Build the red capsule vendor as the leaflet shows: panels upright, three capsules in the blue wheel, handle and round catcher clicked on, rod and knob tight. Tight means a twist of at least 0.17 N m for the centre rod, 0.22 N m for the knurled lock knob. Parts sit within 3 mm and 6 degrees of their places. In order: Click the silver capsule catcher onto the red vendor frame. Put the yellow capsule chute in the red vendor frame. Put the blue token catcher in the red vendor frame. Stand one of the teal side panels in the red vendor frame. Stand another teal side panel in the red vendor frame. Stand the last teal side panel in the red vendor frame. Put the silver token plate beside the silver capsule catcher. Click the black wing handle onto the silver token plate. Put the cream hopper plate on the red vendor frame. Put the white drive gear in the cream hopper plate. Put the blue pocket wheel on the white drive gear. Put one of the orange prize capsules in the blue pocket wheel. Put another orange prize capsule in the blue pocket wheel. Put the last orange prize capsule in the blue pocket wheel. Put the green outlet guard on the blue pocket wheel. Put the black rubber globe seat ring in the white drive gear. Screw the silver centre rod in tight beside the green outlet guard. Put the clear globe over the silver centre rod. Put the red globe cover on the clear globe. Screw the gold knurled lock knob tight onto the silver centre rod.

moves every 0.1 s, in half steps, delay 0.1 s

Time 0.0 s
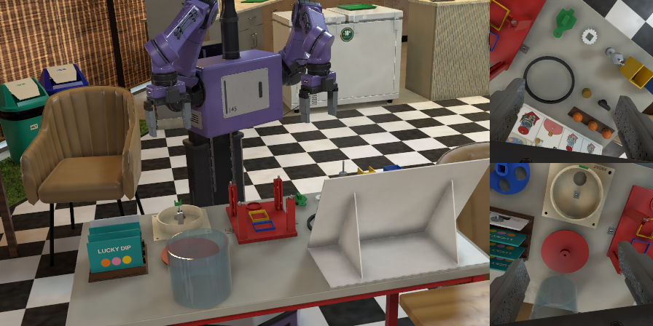C521 R444611615500600500582500558094e465540695 L549617646500600500582500558094e549552729

hold
R500496500 L500496500
R500484500e500484500 L500484500e500484500
R500466500e500466500 L500466500e500466500
R500448500e500450500 L500448500e500450500
R499434502e498442501 L499434502e499442502
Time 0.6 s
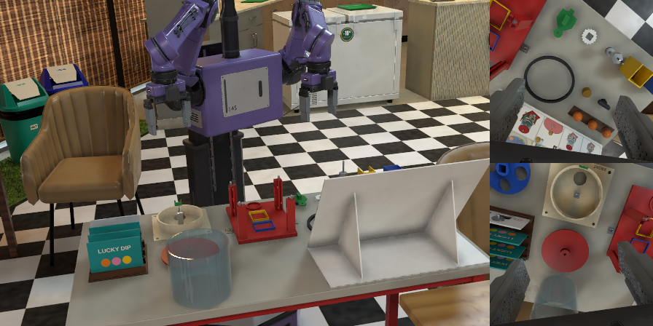C521 R444609615500600500582500558094e465538695 L549615646500600500582500558094e549550729

R499432502e498440501 L499432502e499442502
R500436500e498442501 L500436500e500442500
R500440500e500442500 L500440500e500444500
R500444500e500444500 L500444500e500444500
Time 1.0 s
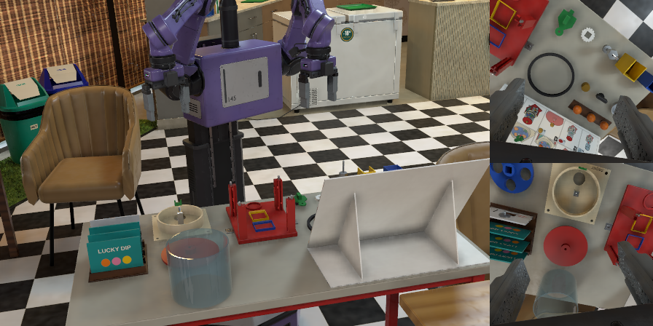C521 R444599615500600500582500558094e464529695 L549604646500600500581500558094e549541730

R500444500e500444500 L500444500e500444500
R500444500e500444500 L500444500e500444500
R500444500e500444500 L500444500e500444500
R500450500e502444499 L500450500e500444500
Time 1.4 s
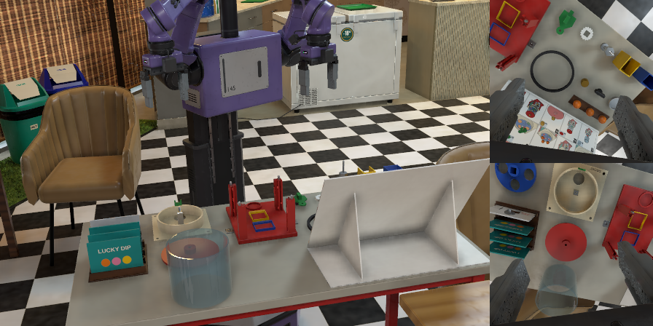C521 R444590615500600500582500558094e464520695 L549595646500600500582500558094e549532730

R500464500e503452497 L500464500e501452498
hold
hold
hold
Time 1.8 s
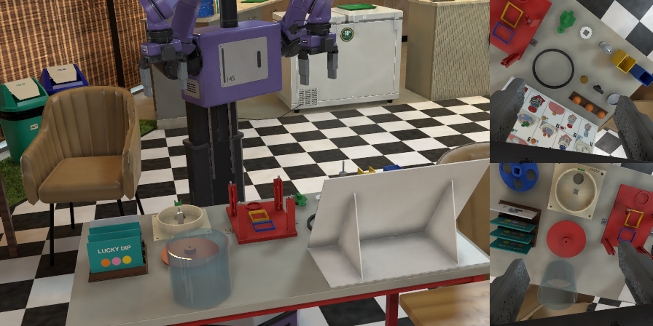C521 R444583615500600500582500558094e465512694 L549589646500600500582500558094e549524729

hold
hold
Re493496502
Re476490504
Re461484506
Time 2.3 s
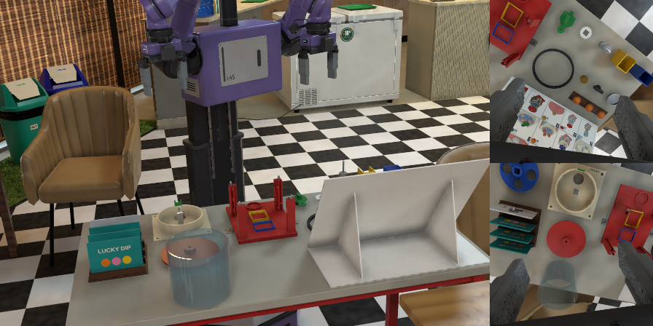C521 R444583615500600500582500558094e465512694 L549589646500600500582500558094e549524729

hold
hold
hold
hold
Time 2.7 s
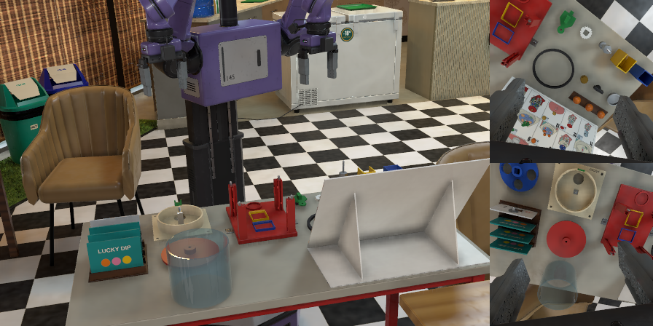C521 R444583615500600500582500558094e460510695 L548589646500600500582500558094e549524729

hold
B502500495
B507500483
B514500467
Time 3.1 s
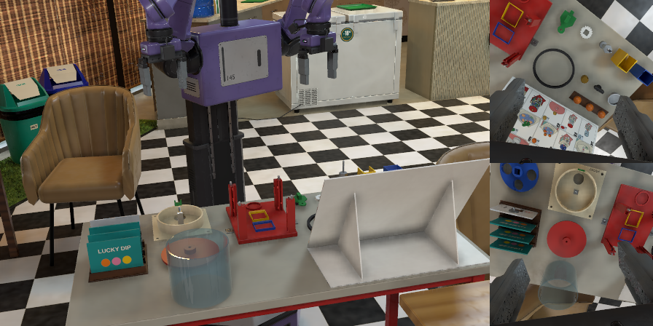C521 R443583615500600500582500557094e460510695 L548588645500600500582500557094e549524729

R499502498 L499502496 B521499451
R497504495 L498504493 B527499439
B530498431
L497500497 B531498428
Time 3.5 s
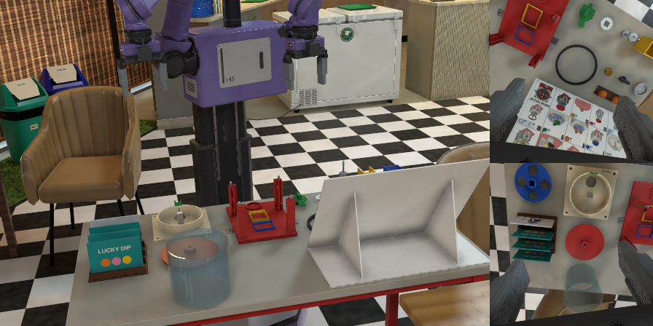C521 R428583613500600500590500545094e456510691 L536589628500600500590500545094e549524713

B530498430
R497498503 B528498437
B524499446
B518499460
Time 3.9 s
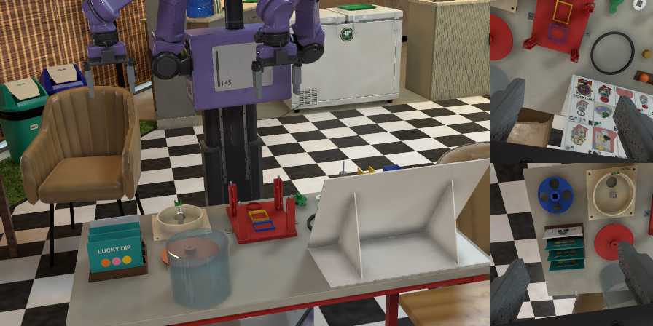C521 R406583615500600500597500526094e450510686 L515589608500600500597500526094e545524688

R504498501 B510500476
L503498505
R505496505 L504498507
L505498505
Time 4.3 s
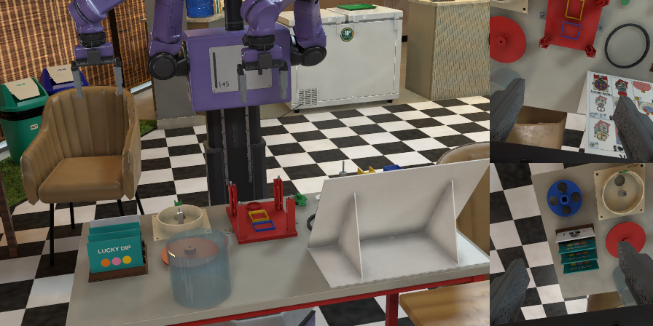C521 R400584616500600500598500520094e447510684 L508589602500600500598500520094e543524679

hold
hold
R499502496
hold
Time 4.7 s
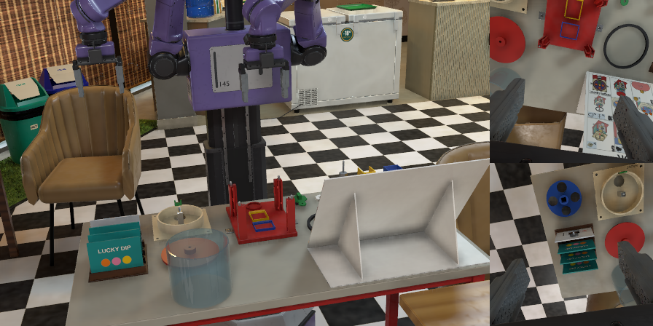C521 R401583616500600500598500520094e448510684 L509589603500600500598500520094e543524679

hold
hold
R502504501502498501500
R504516499506494500500
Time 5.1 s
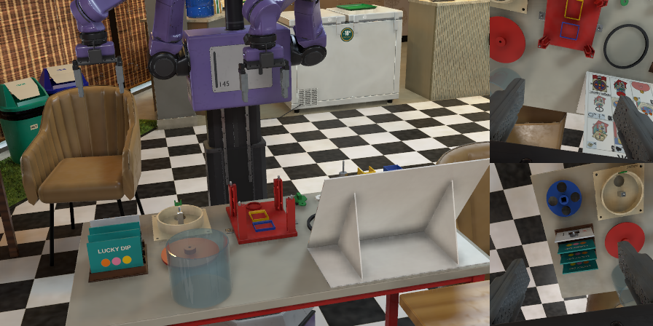C521 R401583617500600500598500520094e447510684 L509589603500600500598500520094e543524679

R510536501515486500500e485502479
R520558503525476499500e472504467
R529582508536464498500e460508451
R536602512545454494500e449514436
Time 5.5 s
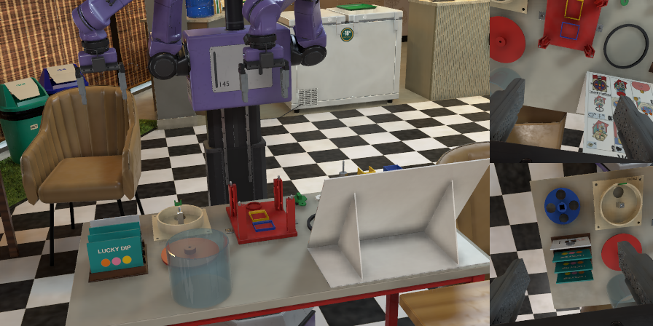C521 R403589617500600509596497528094e446510681 L509589603500600500598500520094e543524679

R545618517550442491500e440522423
R552628521554432486500e428532414
R561634525553422481500e420544407
R567634527551416475500e410556405
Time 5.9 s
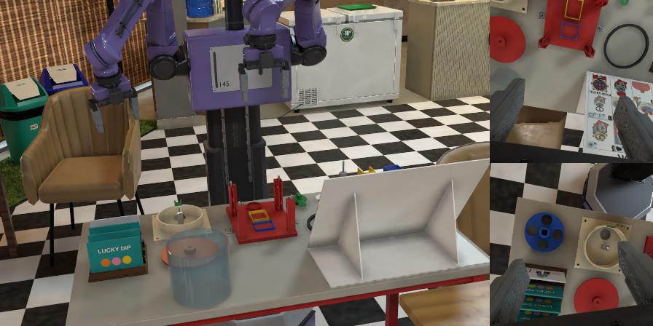C521 R410608619497593536582481554094e437513670 L509589603500600500598500520094e543524679

R574632525546412469500e402570404
R578624518537410463500e394584410
R581616508527410456500e389598420
R581602493514416450500e384608432
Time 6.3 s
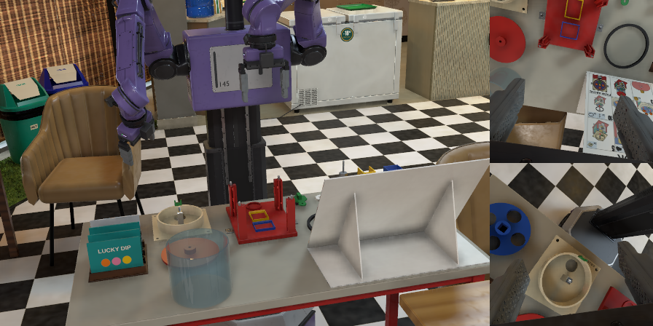C521 R421629623489582556544453577094e423523654 L509589603500600500598500520094e543524679

R577588478502424447500e381616448
R565572460490434445500e379620466
R550558441479446449500e380626483
R525542424470458452500e382620505
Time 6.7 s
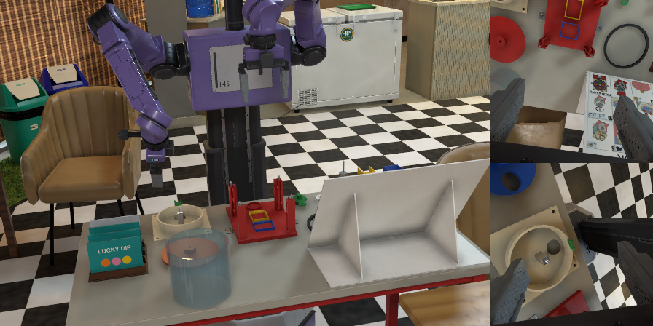C521 R433643620489584554494445584094e405541645 L509589603500600500598500520094e543524679

R496528410461472460500e388614523
R463516401457484469500e394606539
R431506398454494479500e403592552
R403498402454502487500e413580559
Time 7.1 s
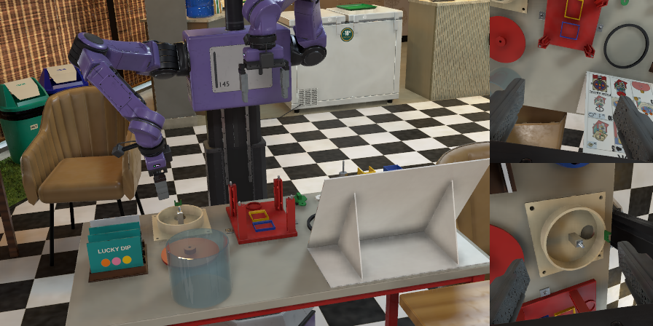C521 R433647606501593536470466589094e387559646 L509589603500600500598500520094e543524679

R381492411456510494500e421568567
R369486426460514501500e431556568
R367484440467514507500e446544562
R373482456473514509500e455534556
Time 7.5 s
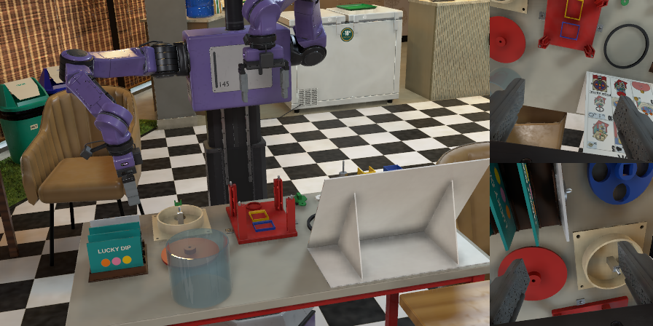C521 R415646592506599513473488596094e374571655 L509589603500600500598500520094e543524679

R392484470478512511500e466524547
R416486481483510508500e475516537
R445490489490508507500
hold
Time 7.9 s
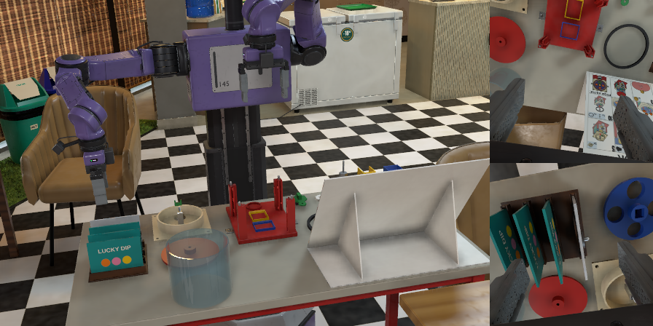C521 R398644587501600501479499598094e368576663 L509589603500600500598500520094e543524679

hold
hold
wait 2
L504502501
L515504500502500501500
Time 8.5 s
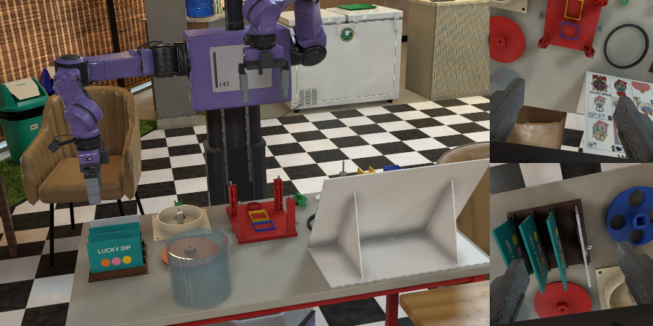C521 R396643587500600500481500598094e367576665 L509589603500600500598500520094e543524679

L532508498503502503500e531502494
L551514497505504504500e549504489
L569520496505504504500e570508486
L587530499507506504500e585514486
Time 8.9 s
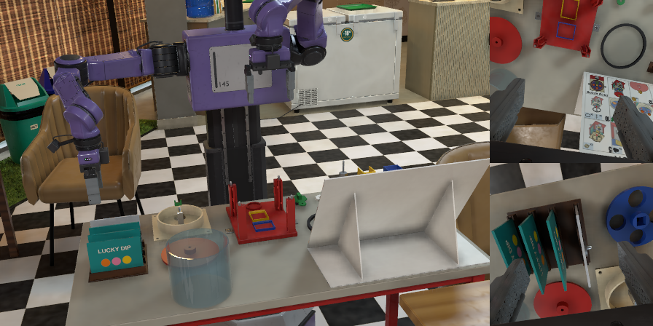C521 R396644587500600500481500598094e367576665 L514590602499600502598501519094e546524678

L604538500507506506500e601522487
L617548503509508507500e615530490
L628558509508510508500e628540494
L639570514508512508500e636552503
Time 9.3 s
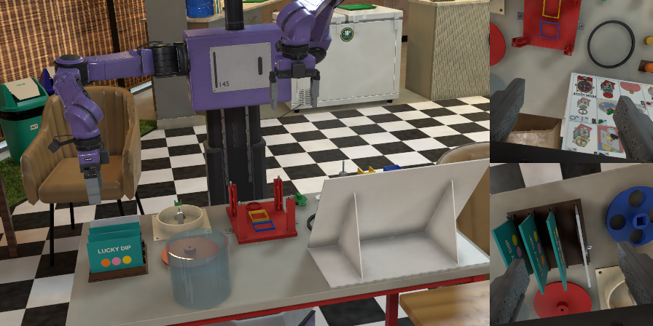C521 R396644587500600500481500598094e367576665 L530596602496600506599503516094e561527676

L647580522506512508500e644564513
L652588530504510507500e647576524
L653596538500510506500e645584538
L656602545498510506500e639592551
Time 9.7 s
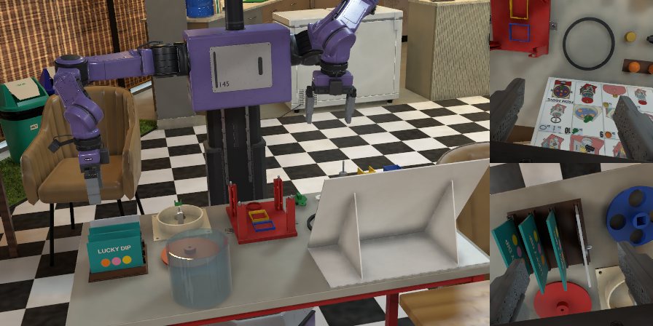C521 R396644586500600500481500598094e367576665 L553609606491599509599508509094e583536677

L653604555496508505500e631596567
L651604563495506503500e619600579
L646604572494504500500e607600592
L641600576492502498500e592596602
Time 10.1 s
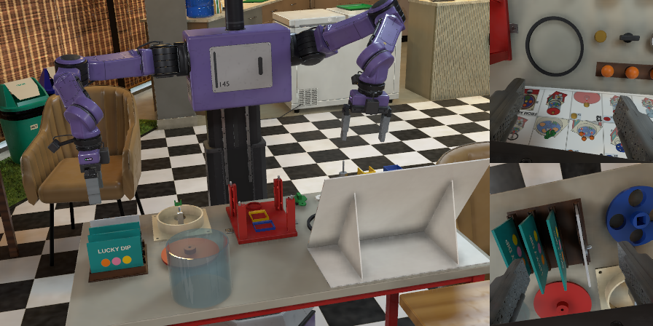C521 R396644586500600500481500598094e367576665 L577625614489599508599511505094e605551687

L633592582493502494500e576590608
L624584584494500492500e559582608
L613574585494498490500e545574606
L604564583494496490500e533560605
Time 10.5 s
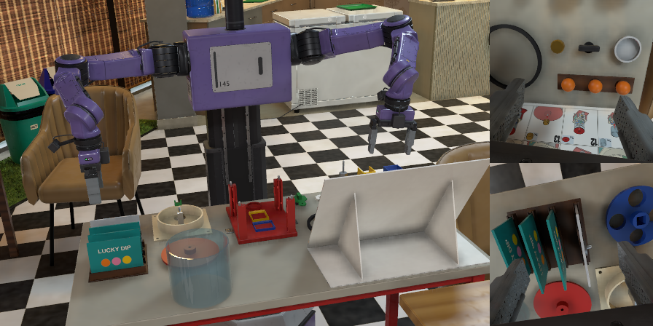C521 R396643587500600500481500598094e367576665 L598640627491600504600509503094e618565703

L590554579495496488500e523550596
L578544571495496488500e514540583
L562534561497498489500e508532569
L549524547498498491500
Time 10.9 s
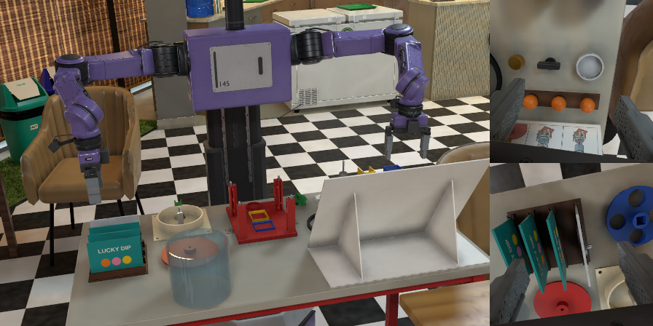C521 R396643587500600500481500598094e367576665 L612648639497600500600503505094e623574719

L533516532500498494500
hold
L508504508
hold
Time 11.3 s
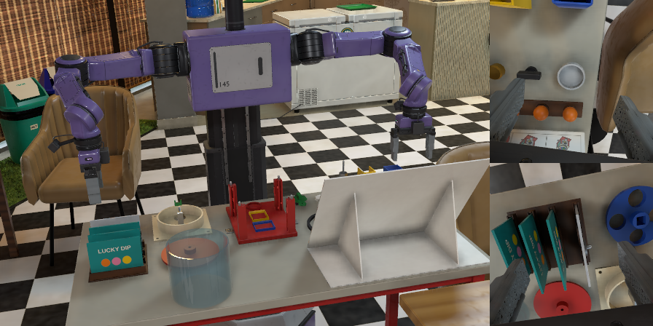C521 R396643587500600500481500598094e367576665 L617651644500600500600500506094e623577726

hold
hold
R501512490498500499500 L502516494
R503528480496500499460 L501534488500500500480
R507554467494500498460 L504568478
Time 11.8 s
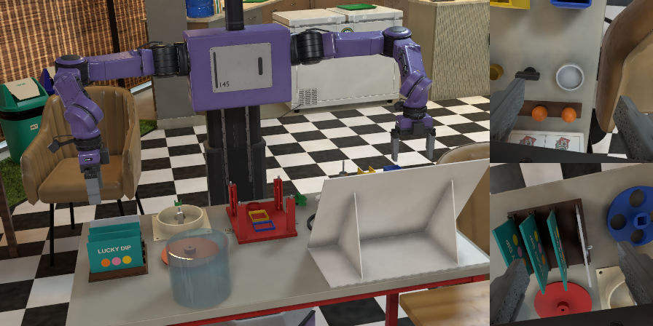C521 R396644586500600500481500598094e368576664 L618652644500600500600500506094e623577726

R509574459492500498460 L506594471
R508574463494500498468 L507614469
R506564472e514508479 L507618469e491518429
R502540484496500499500 L504602476
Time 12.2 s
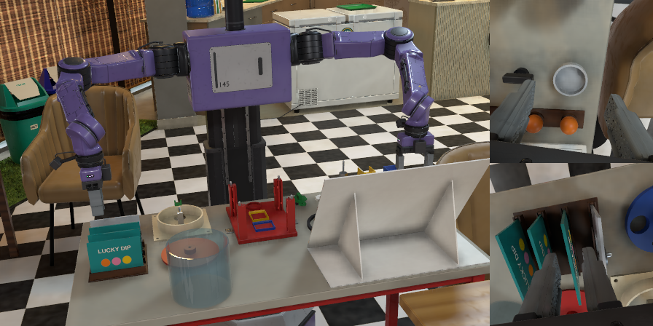C521 R397655580501600497481503598026e371578660 L619666640500600501600500506074e623577718

L502578484
R501506498 L500548492
hold
hold
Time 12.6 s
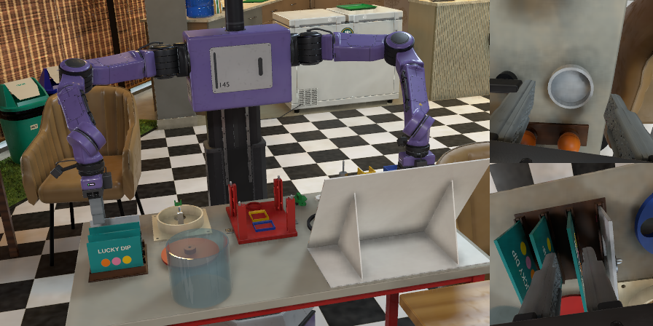C521 R397658579501600496481505598026e372579658 L619679637500600500600500506074e621580709

hold
hold
L500516500
L500530500500502500500
L500540500
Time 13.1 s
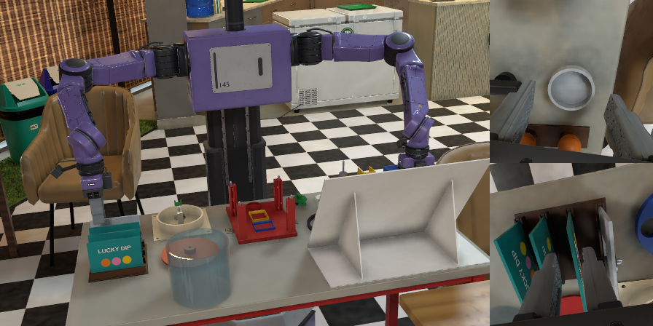C521 R397658579501600495481505598026e372579658 L619679637500600500600500506074e621581709

L500538500
L500526500
hold
hold
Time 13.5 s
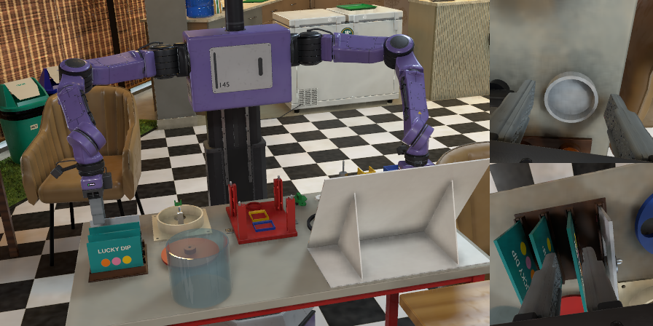C521 R397658579501600496481505598026e372579658 L619685637500600500600500505074e620582706

hold
hold
L500500500498500499460
L500500500500500500460
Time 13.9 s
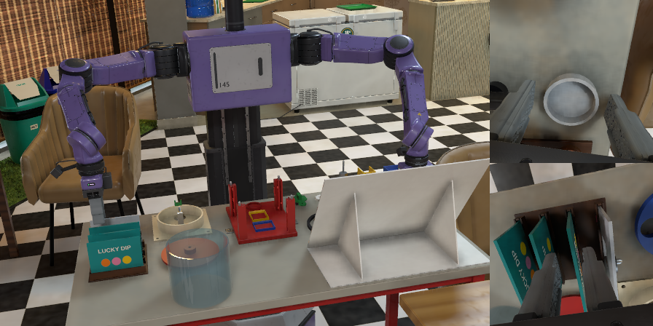C521 R397658579501600495481505598026e372579658 L619686637500600500600500505074e620582706

L500500500500500500460
L500500500500500500490
L500500500500500500490
L500500500500500500490
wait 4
L498480499
L492458500
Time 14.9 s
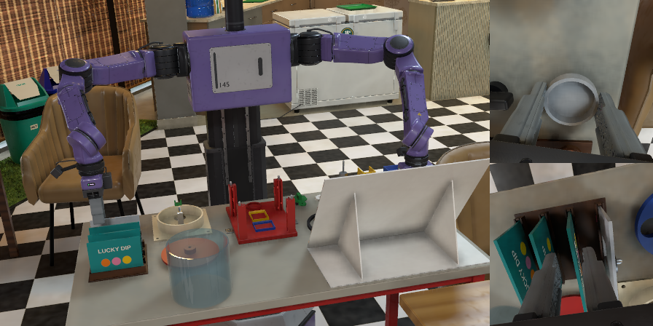C521 R397658579501600495481505598026e372579658 L619686637500600500600500505052e620582706

L466430503
L436412505e511476534
L405408507e510480532
Re501504502 L386410508
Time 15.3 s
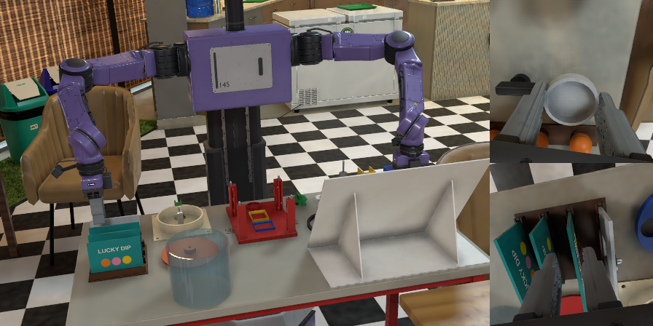C521 R397658579501600496481505598026e372579658 L613675637500600500600500505052e621579709

L373418508
L367424509
L362430510
L358434510
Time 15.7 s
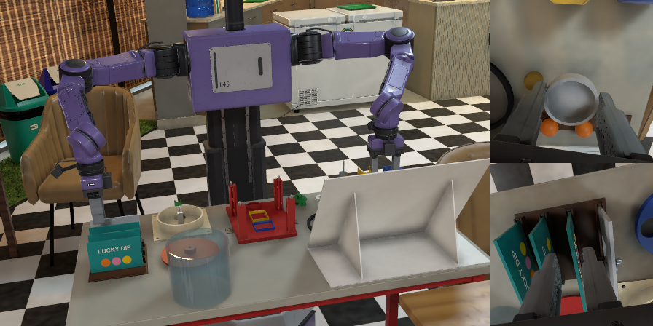C521 R397658579501600496481505598026e372579658 L594662638500600500600500505052e622577712

L356440510
L354446511e480468438
L354452511e472470428
L354456511
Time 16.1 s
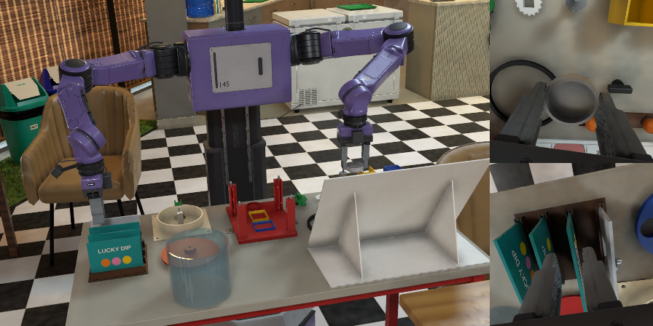C521 R397658579501600495481505598026e372579658 L571653640501600500600499505052e620572704

L352462511
L350466510
L347474512e428464399
L347482512e416474398
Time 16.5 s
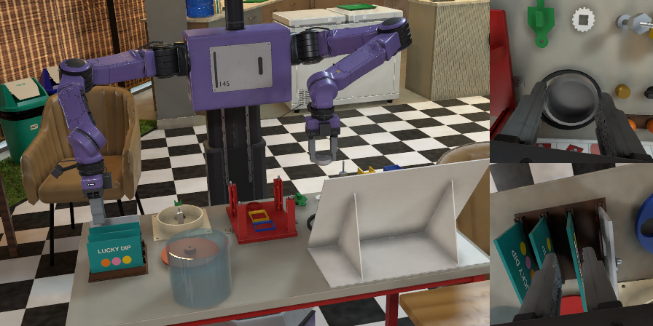C521 R397658579501600495481505598026e372579658 L548647641501600500600499505052e613566690

L345494511e407480400
L347508512e393490400
L350526510e387500406
L356546510e383518414
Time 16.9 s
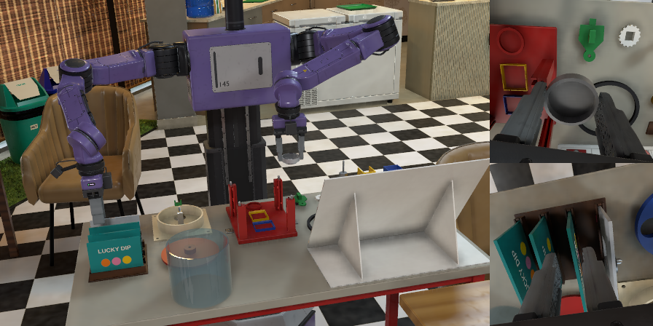C521 R397658579501600495481505598026e372579658 L524646643501600500600499505052e599562674

L371572508e384538424
L388596508e395562436
L415618506e412576451
L441628504e431586464
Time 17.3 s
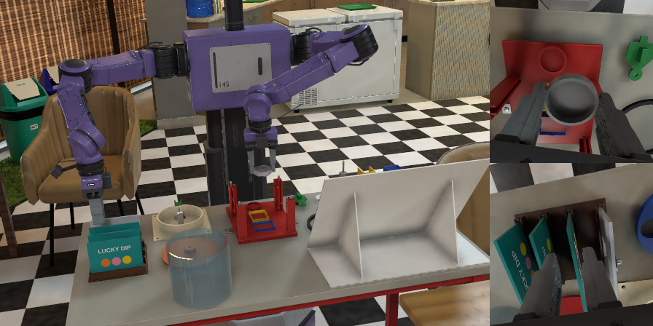C521 R397658579501600495481505598026e372579658 L504657644501600501600499505052e580566661

Re500504500 L464616502e453574476
L483594502e472562490
L494560500498500501500
hold
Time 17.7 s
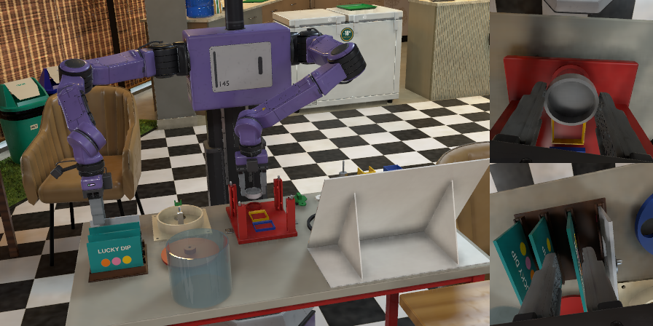C521 R397659579501600496481505598026e372579658 L498675645500600500600500505052e570578656

L500512500
hold
hold
hold
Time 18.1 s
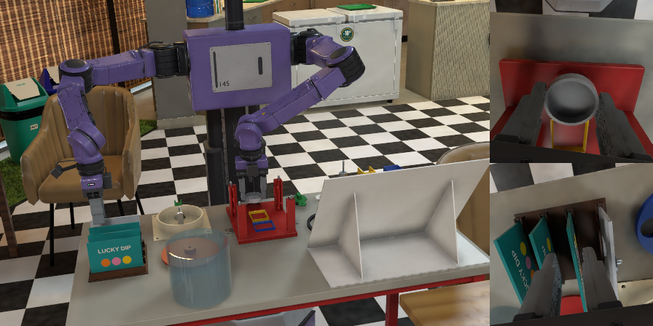C521 R397658579501600495481505598026e372579658 L498677645500600500600500506052e570580656

L501510498
L501518498
L502524501
R500500500 L502526501
L500524500
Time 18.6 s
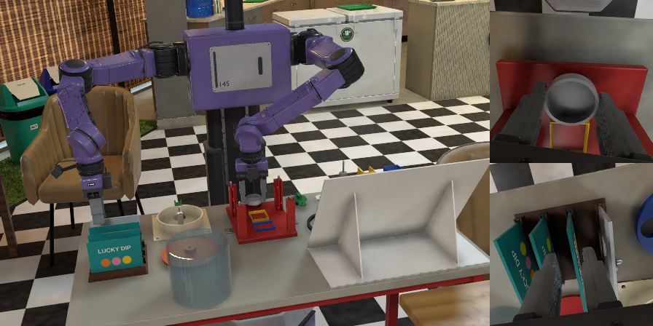C521 R397658579501600496481505598026e372579658 L498680644500600500600500505052e569582656

L500524500
L500522500
L500526500e498522501
hold
